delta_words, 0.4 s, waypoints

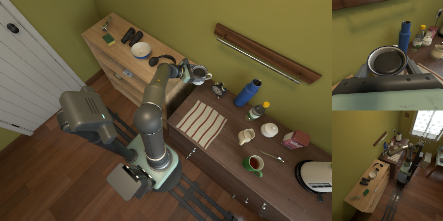R 177 736 547, 90 39 19, 21 -2 -98, 80. Base. Camera 1844, -2 92 40, 100 2 0

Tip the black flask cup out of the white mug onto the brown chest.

R right 63 down 3 near 89 tipnear 7 cw 12 tipleft 14 close 10 B500500500
